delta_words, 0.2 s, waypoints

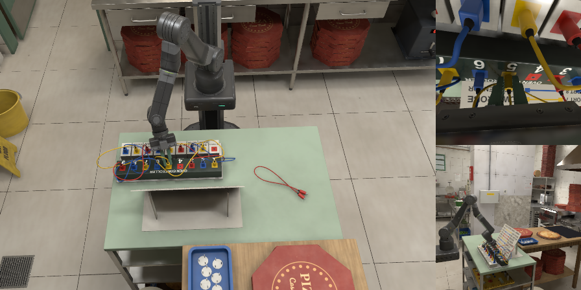R -237 1453 946, 16 82 -55, 96 1 29, 14. Base. Camera 1536, -1 81 58, 100 1 0

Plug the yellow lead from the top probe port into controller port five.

R down 1 tipaway 0 open 11 B500500500
